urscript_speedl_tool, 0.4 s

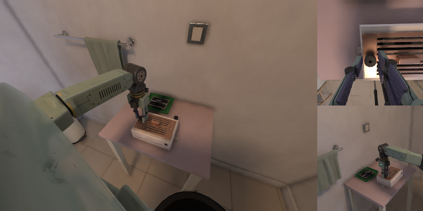R -93 454 404, -1 100 0, 92 0 -39, 33. Base. Camera 555, 0 68 73, 100 0 0

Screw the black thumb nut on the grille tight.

speedl(in_tool([0.000, 0.000, 0.000, 0.00, 0.00, -2.25]), a=5)
rq_move(184)
set_base([0.000, 0.000, 0.000])
